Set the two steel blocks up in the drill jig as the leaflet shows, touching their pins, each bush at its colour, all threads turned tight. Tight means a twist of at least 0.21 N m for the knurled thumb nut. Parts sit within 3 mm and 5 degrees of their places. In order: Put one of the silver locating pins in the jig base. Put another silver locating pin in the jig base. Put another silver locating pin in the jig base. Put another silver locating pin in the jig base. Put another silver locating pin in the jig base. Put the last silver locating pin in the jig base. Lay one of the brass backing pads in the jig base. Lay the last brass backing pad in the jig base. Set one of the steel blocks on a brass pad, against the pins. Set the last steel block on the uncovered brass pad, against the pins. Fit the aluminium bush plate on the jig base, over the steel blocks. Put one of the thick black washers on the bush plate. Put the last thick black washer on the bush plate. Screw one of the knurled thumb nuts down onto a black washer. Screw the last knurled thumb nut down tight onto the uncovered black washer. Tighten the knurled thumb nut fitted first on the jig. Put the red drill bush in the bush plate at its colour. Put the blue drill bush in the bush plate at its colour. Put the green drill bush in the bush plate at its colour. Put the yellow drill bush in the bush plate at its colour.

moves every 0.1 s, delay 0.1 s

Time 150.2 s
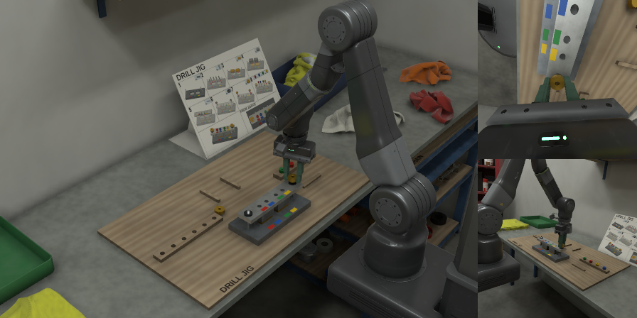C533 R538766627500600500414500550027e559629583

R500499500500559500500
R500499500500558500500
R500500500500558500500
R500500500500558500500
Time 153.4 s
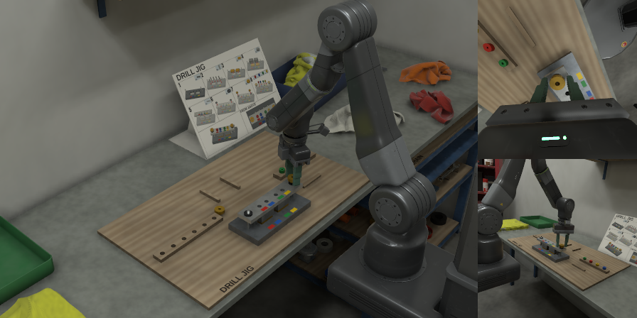C533 R538766627500600500547500412038e559629583

R501500499500443500500
R501499499500443500500
R500499499500443500500
R500499500500443500500
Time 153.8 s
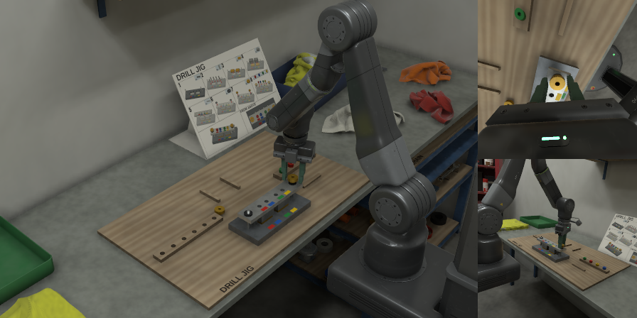C533 R538766627500600500598500479038e559629583

R500500500500443500500
R501500499500443500500
R501499499500443500500
R501499499500443500500
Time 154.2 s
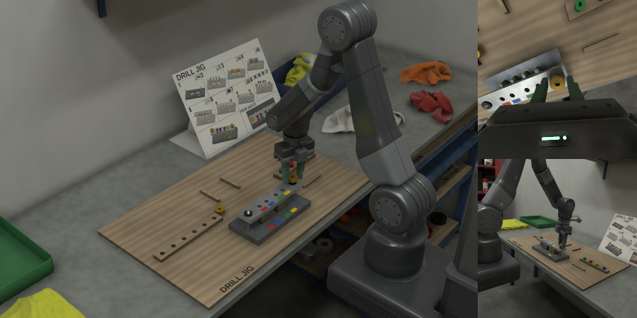C533 R538766628500600500579500561038e559629583

R500500500500443500500
R500500500501443500500
R501499499501443500500
R501499499500443500500
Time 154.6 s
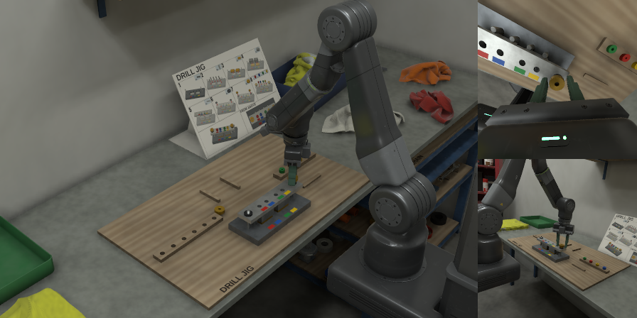C533 R538766628500600500505500600038e559629583

R501499499500443500500
R500500499500443500500
R500500499500443500500
R501500500500443500500
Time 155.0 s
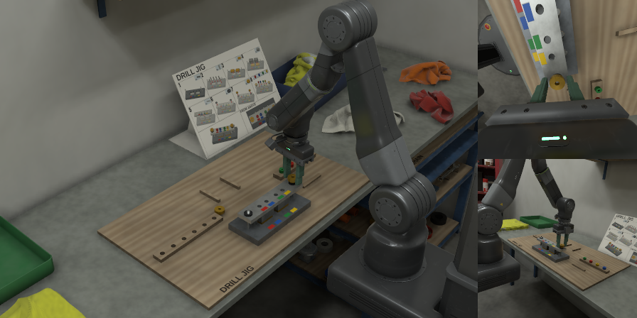C533 R538766627500600500420500560038e559629583

R501499500501443500500
R501499499501444500500
R500499499500451500500
R500499499500461500462
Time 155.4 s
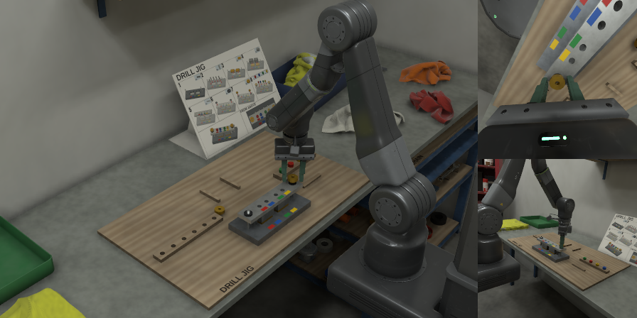C533 R538766627500600500402500480038e559629583

R501500499500476500500
R501500499500488500500
hold
R500499500500499500500
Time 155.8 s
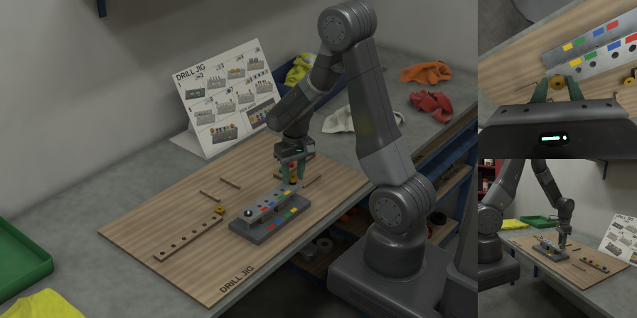C533 R538766627500600500413500451038e559629583

hold
hold
hold
hold
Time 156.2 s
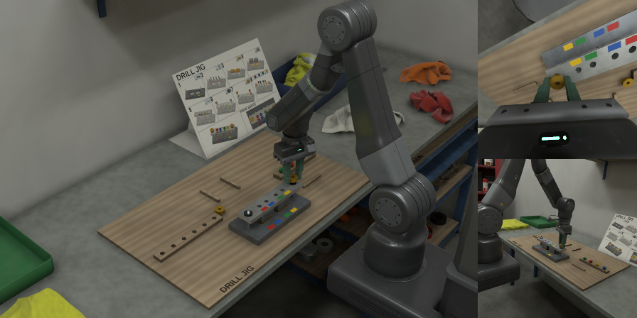C533 R538766628500600500414500450029e559629583

R501500499500518500500
R501500499500537500500
R501500499500548500500
R501500499500554500500
